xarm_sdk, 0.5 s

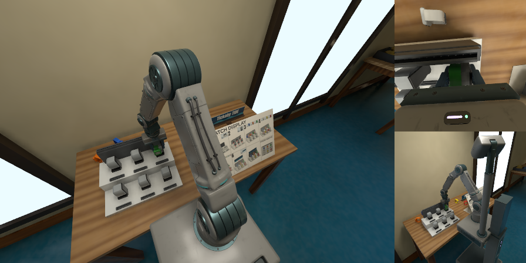R 509 79 134, 0 0 -100, -8 -100 0, 45. Base. Camera -6 113 788, 59 -32 -74, -47 -88 0
arm.set_servo_cartesian([508.8, 78.7, 134.1, 179.7, -0.1, -4.5])
arm.set_gripper_position(346)
base.move(0.0, 0.0, 0.0)

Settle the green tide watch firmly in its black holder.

arm.set_servo_cartesian([508.0, 79.2, 136.9, 179.8, 0.1, -4.5])
arm.set_gripper_position(439)
base.move(0.1, 0.0, 0.0)
